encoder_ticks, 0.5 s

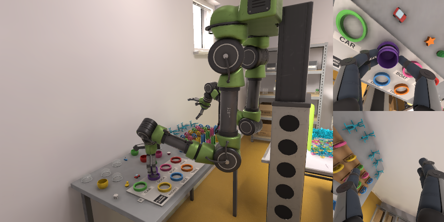R joints 17 -4 138 0 -109 0, 515 -355 224, 86 -27 -43, 42 -12 90, 126, tips 0 -75 146, 12 74 147, -12 74 147. L joints 18 -6 120 39 -99 116, 427 261 54, 0 0 -100, 54 -84 0, 41, tips 0 29 145, 12 -30 146, -12 -28 146. Torso joints 593. Base. Camera -166 953 532, 57 -80 -21, -82 -57 -6
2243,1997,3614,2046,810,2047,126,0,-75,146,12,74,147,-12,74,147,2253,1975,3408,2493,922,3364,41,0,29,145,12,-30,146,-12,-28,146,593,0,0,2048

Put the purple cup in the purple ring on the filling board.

2242,1997,3614,2045,810,2047,126,0,-75,146,12,74,147,-12,74,147,2254,1963,3383,2489,949,3341,47,0,33,145,12,-33,147,-12,-33,146,593,0,0,2048
